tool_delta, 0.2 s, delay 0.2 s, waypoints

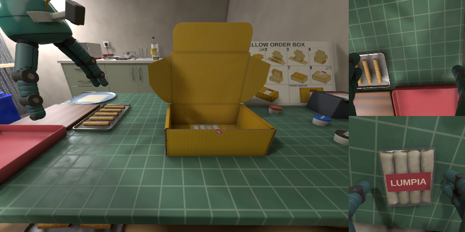R 612 190 212, 0 100 1, -21 -1 98, 104, tips 0 -61 146, 12 60 147, -12 60 147. L -198 71 259, 13 99 9, -18 11 -98, 126, tips 0 75 145, 12 -74 147, -12 -74 146. Base. Head 0 26. Camera 221, 0 43 90, 100 0 0

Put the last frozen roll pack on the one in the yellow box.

R500501514500500500501t500500500i500501500m500501500 L499500500t500501501i500500500m500500500 B500500500 E501500
